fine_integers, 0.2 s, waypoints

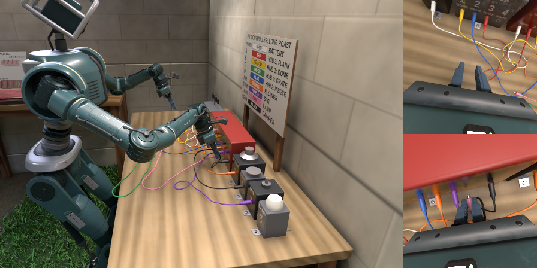R 591 -121 50, 41 0 -91, 0 -100 0, 11. L 450 307 131, 41 -1 -91, -1 -100 1, 26. Base. Camera 344 -1102 579, 17 90 -40, 98 -18 1
59065,-12137,4956,-30712,-73,-6542,1070,44985,30706,13114,30634,-146,6592,2566,0,0,0

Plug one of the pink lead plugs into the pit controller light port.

59202,-12662,4972,-30823,63,-6060,27,44984,30701,13121,30636,-146,6594,2566,0,0,0
